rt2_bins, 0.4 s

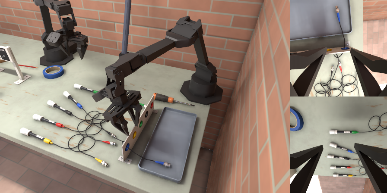R 291 -94 206, -5 -7 -100, -4 100 -7, 66. L 529 297 126, 7 24 -97, 99 -15 3, 50. Camera 935 519 628, -72 -30 -62, -38 92 0

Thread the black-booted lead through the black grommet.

0 128 128 128 128 128 128 0 109 74 118 181 124 112 62
